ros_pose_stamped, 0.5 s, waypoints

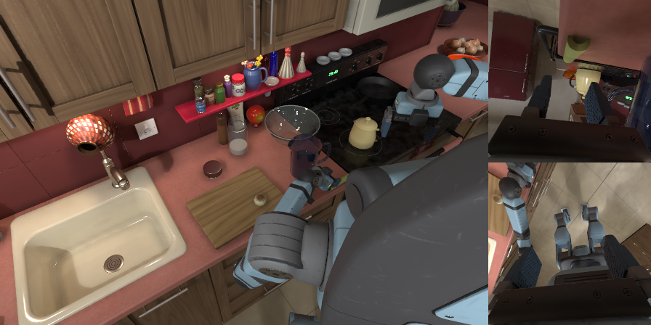R 432 15 501, 0 0 -100, 0 -100 0, 94. L 623 138 69, 62 -57 -53, 68 73 0, 50. Camera -252 268 1036, 66 18 -72, 23 -97 -3
right_pose: {position: {x: 0.4323, y: 0.0153, z: 0.5008}, orientation: {x: -1.000, y: 0.000, z: 0.000, w: 0.000}}
right_gripper: {position: 0.0940}
left_pose: {position: {x: 0.6227, y: 0.1377, z: 0.0693}, orientation: {x: 0.320, y: 0.814, z: -0.176, w: 0.451}}
left_gripper: {position: 0.0504}

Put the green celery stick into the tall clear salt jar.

right_pose: {position: {x: 0.4324, y: 0.0157, z: 0.5007}, orientation: {x: -1.000, y: 0.000, z: 0.000, w: 0.000}}
left_pose: {position: {x: 0.6210, y: 0.1374, z: 0.0255}, orientation: {x: 0.320, y: 0.814, z: -0.175, w: 0.451}}
